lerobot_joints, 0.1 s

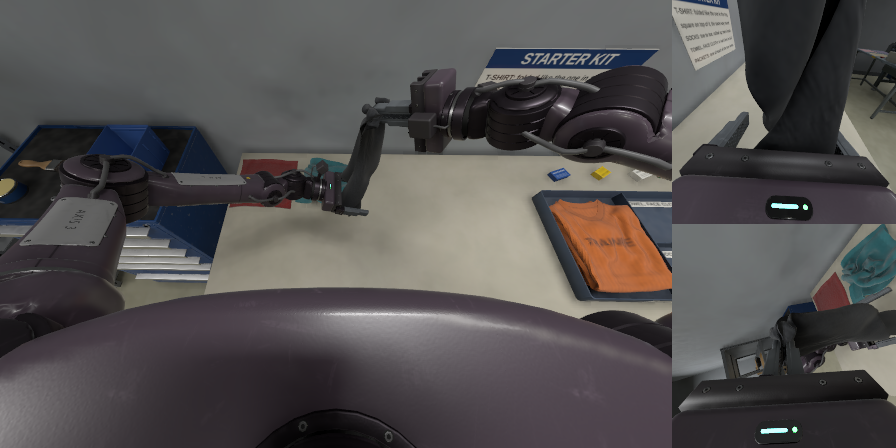R joints 126 76 -122 134 -21 0 9, 489 -87 536, 56 72 -40, -25 -31 -92, 7. L joints 70 29 -116 80 11 33 -115, 494 -82 253, 0 -96 -28, -100 0 0, 100. Torso joints 944. Base. Head 0 63. Camera 120 -2 814, 45 0 -89, 0 -100 0
{"right_j1.pos": 125.7, "right_j2.pos": 76.5, "right_j3.pos": -121.9, "right_j4.pos": 134.4, "right_j5.pos": -20.6, "right_j6.pos": -0.4, "right_j7.pos": 8.7, "right_grip.pos": 6, "left_j1.pos": 70.3, "left_j2.pos": 29.4, "left_j3.pos": -116.4, "left_j4.pos": 79.8, "left_j5.pos": 11.1, "left_j6.pos": 32.8, "left_j7.pos": -115.1, "left_grip.pos": 91, "t1.pos": 943.6, "forward.pos": 0.0, "left.pos": 0.0, "turn_left.pos": 0.0, "pan.pos": -0.1, "tilt.pos": 63.0}

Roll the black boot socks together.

{"right_j1.pos": 125.7, "right_j2.pos": 76.5, "right_j3.pos": -121.9, "right_j4.pos": 134.4, "right_j5.pos": -20.6, "right_j6.pos": -0.4, "right_j7.pos": 8.6, "right_grip.pos": 0, "left_j1.pos": 68.4, "left_j2.pos": 29.9, "left_j3.pos": -116.3, "left_j4.pos": 79.1, "left_j5.pos": 12.8, "left_j6.pos": 34.2, "left_j7.pos": -116.0, "left_grip.pos": 58, "t1.pos": 943.6, "forward.pos": 0.0, "left.pos": -0.1, "turn_left.pos": 0.0, "pan.pos": 0.0, "tilt.pos": 63.0}
